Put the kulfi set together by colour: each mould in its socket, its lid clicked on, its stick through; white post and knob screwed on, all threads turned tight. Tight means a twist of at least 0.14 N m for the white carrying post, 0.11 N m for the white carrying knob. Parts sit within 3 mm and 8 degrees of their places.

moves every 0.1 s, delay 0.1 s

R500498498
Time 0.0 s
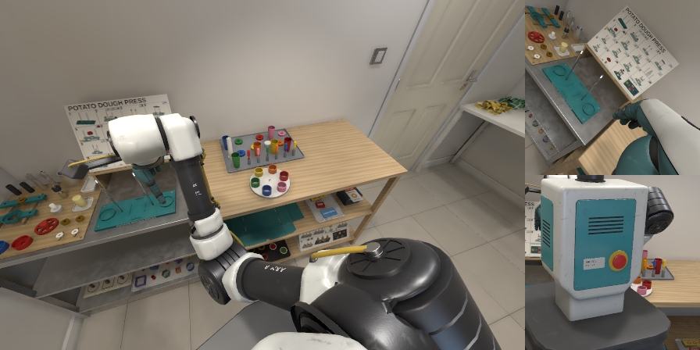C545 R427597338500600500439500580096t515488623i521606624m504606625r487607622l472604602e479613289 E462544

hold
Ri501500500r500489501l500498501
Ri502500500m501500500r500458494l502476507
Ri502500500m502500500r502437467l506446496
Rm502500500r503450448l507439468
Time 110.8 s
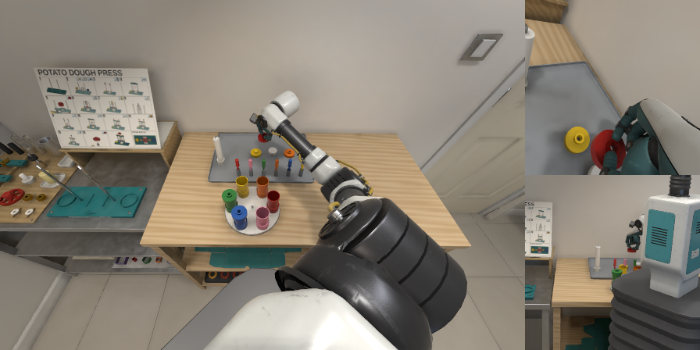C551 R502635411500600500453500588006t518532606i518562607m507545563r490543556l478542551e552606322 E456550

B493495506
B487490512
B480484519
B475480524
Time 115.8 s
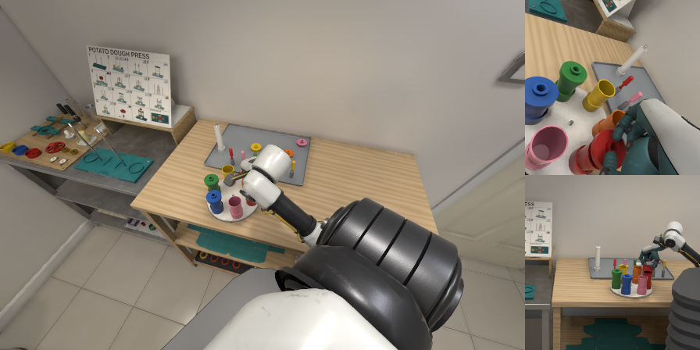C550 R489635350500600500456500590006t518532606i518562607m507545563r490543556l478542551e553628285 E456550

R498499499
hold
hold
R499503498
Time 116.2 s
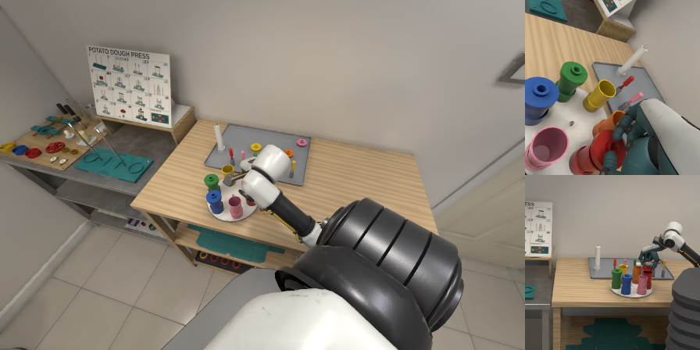C550 R489635350500600500456500590006t518532606i518562607m507545563r490543556l478542551e552629285 E456550

R500507498
R500510498
R499509499
R498509499
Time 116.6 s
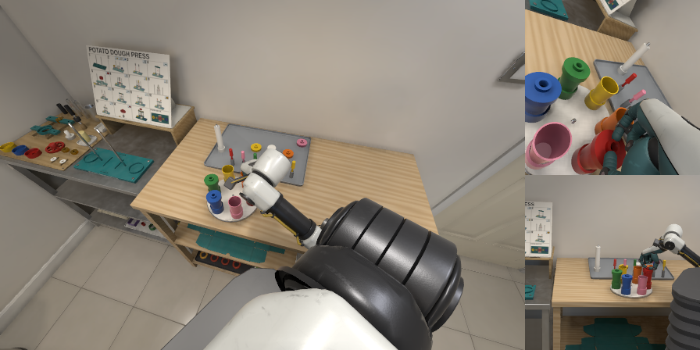C550 R490638349500600500456500590006t518532606i518562607m507545563r490543556l478542551e553629283 E456550

R498508499
R499507499
R499506499
R499508500
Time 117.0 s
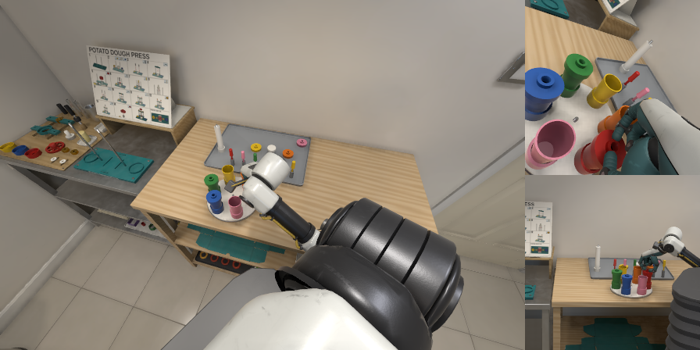C550 R489640350500600501456499590006t518532606i518562607m507545563r490543556l478542551e552630281 E456550

R499509500
hold
hold
R499504500t499502500i501494498
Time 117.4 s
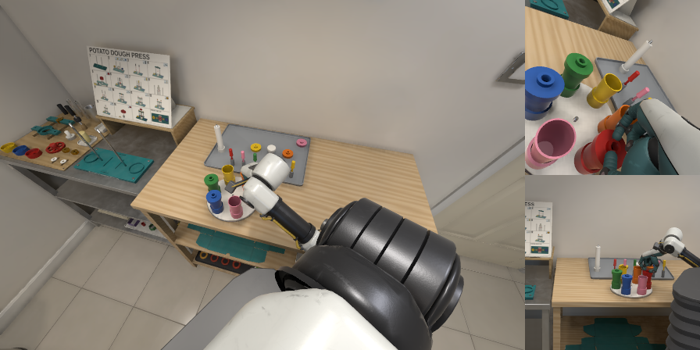C550 R489641350500600501456499590006t518532605i518562606m507545563r490543556l478542551e552630281 E456550

R499501500t500501500i501498499
R499500499t500499500i500501500
R499498499t500497501i500503500
R498492499t500497501
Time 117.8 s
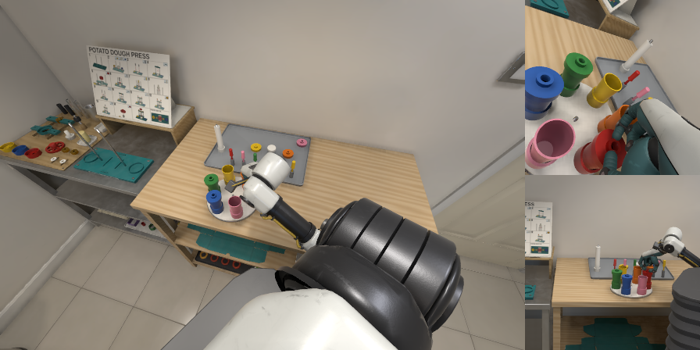C550 R489641350500600500456500590007t518532605i518563606m507545563r490543556l478542551e553630281 E456550

R498487500t500498500
R498485504m500499503r500499502l500499501
R500488510t500499500m500500506r500499504l500498504
R500490522500499500500i499501501m500500506l500499503
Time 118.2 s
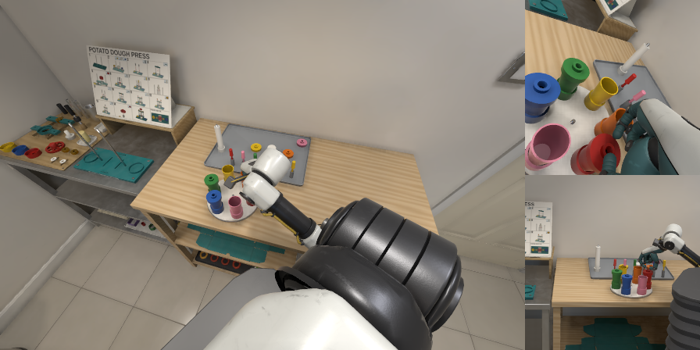C550 R489637350500600500456500590010t518529605i518565607m507544564r490542557l478541552e553629284 E456550

R500492533500498500500m500500506r500499506l501499506
R500493543500497500500m500499505
R500494551500496500500m500499504r500499505l501499504
R500495554500496500500r500500502
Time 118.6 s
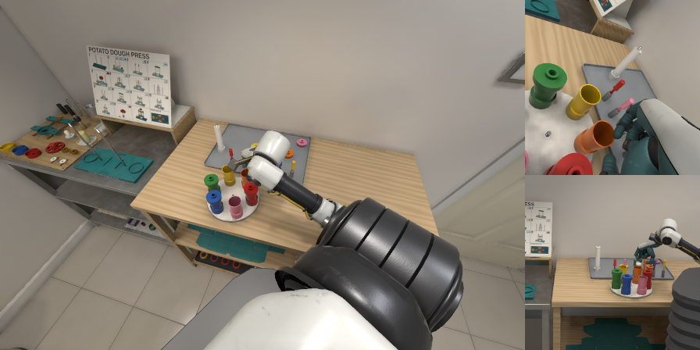C550 R490634364500600500453501588011t518528606i517566607m507543572r490541564l479539558e560620298 E456550

R500495556501496501500r500500502
R500497555501497501500
R500498556501497500500
R500503555501496500500
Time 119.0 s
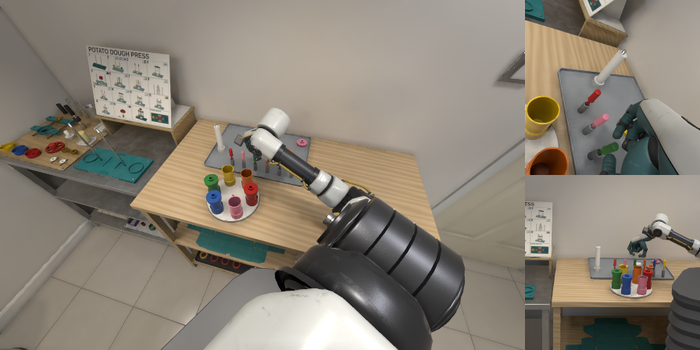C551 R491633383500600500449500586011t518528606i517566608m507543574r490540566l479539559e559612312 E456550

R500508555501496500500
R501516555501496500500
R500522553501496500500
R500527547501497500500
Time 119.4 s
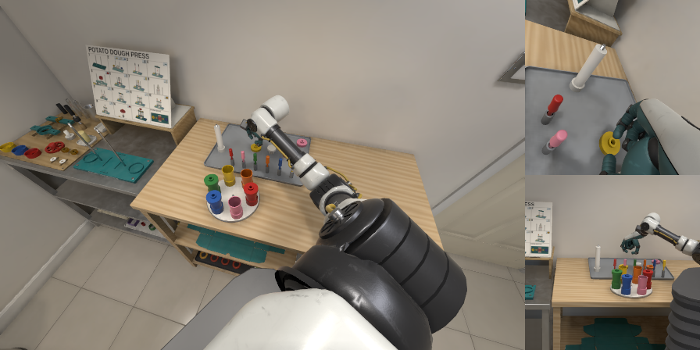C551 R492637408500600499444501583011t518528606i517566608m507543574r490540566l479539559e545610320 E456550

R500528539501497500500
R499527527
R499523516
R499514506
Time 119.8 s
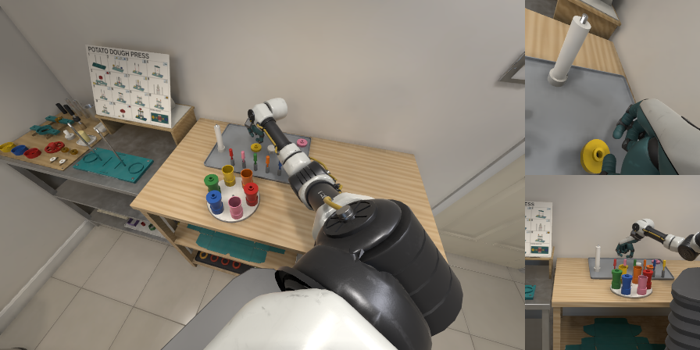C551 R492647422499600499442501581011t518528606i517566608m507543574r490540566l479539559e531605327 E456550

R499505500
hold
hold
hold
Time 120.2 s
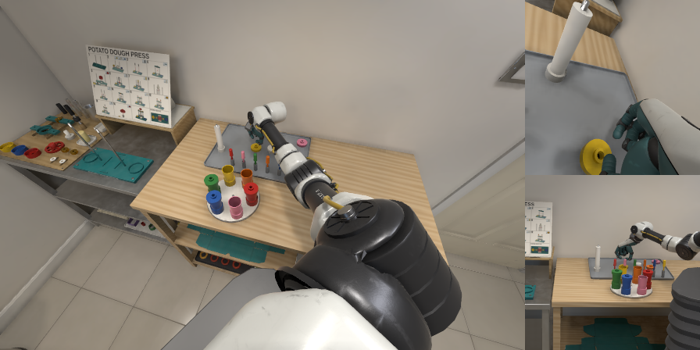C551 R492651424500600500441500581011t518528606i517566608m507543574r490540566l479539559e528605328 E456550

hold
R501497498
hold
hold
hold
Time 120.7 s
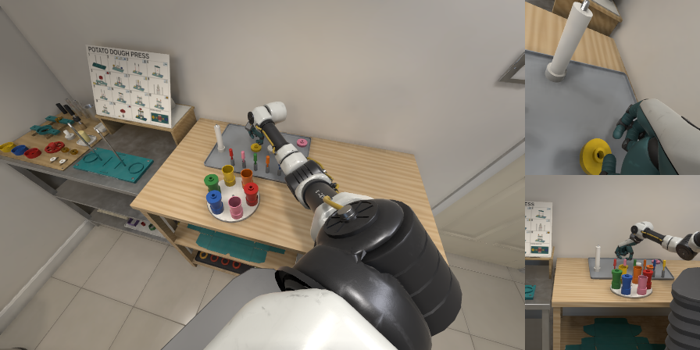C551 R492651424500600500441500581011t518528606i517566608m507543574r490540566l479539559e529605328 E456550

R501504498
R501511498
R501516497
R500516498
R500514498
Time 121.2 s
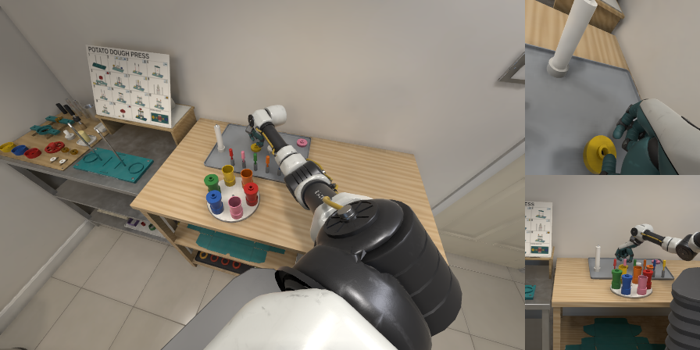C551 R492654424500600500441500581011t518528606i517566608m507543574r490540566l479539559e528605327 E456550

R500511498t500505500i501495500
R500506498
Ri501495500
Rt500497500i499500500
